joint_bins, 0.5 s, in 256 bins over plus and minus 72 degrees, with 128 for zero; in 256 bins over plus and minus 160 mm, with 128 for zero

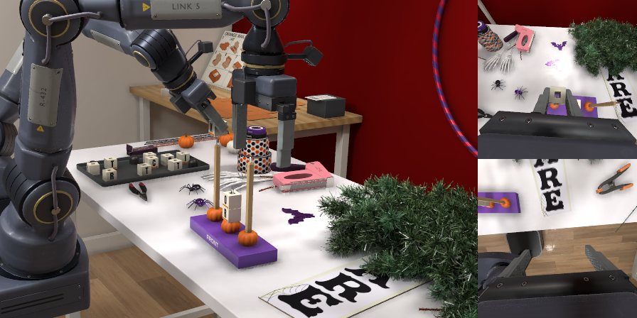R joints -3 1 -36 75 -16 93 -36, 321 -501 302, 0 0 -100, 0 -100 0, 110. L joints -32 40 36 87 -72 70 82, 467 -130 252, 64 -5 -76, -8 -100 0, 29. Torso joints 503. Base. Camera -254 -1316 571, 53 80 -27, 84 -54 3

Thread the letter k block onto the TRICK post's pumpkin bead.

128 128 128 128 128 128 128 255 129 131 125 134 125 122 135 55 128 128 128 128
